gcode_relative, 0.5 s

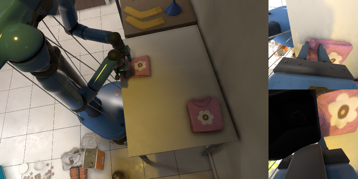R 282 28 20, 14 3 -99, 99 5 14, 29. L 277 142 20, 15 -1 -99, 99 5 15, 33. Base. Camera 512 -594 1108, -15 42 -89, 99 4 -14

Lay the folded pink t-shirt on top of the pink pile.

T1 G91 G1 X4.7 Y0.4 Z0.1 A0.1 B-4.7 C0.1 S13.8
T2 G91 G1 X4.9 Y-0.2 Z0.3 A0.4 B-4.2 C0.0 S23.2
